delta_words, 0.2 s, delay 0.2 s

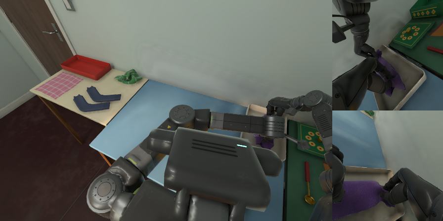R 493 645 520, -2 100 4, -43 -4 90, 4, tips 19 29 125, 21 49 125, 5 48 126, -12 47 122, -27 49 109. L 423 646 384, 3 100 3, -70 4 -72, 4, tips 11 -33 125, 23 -50 125, 4 -54 127, -13 -49 123, -27 -49 109. Base. Camera 725, -4 74 67, 100 5 0

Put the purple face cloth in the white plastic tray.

R right 1 down 33 away 3 tipaway 0 close 4t499528490i499486494m500493496r499500500l500500500 L right 1 down 33 away 3 tipaway 0 close 3t507473490i497512495m500509495r500502499l500500500 B500500500
